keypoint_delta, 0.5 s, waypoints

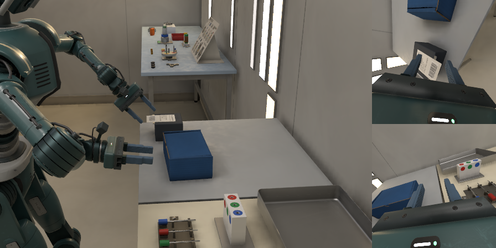R -107 518 1075, 99 13 8, 7 6 -100, 50. L -154 559 1522, 68 74 -1, -73 67 -10, 59. Base. Camera 1521, 0 37 93, 100 0 0

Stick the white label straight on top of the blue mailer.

R500500500 L475508530527486525513472518 B500500500
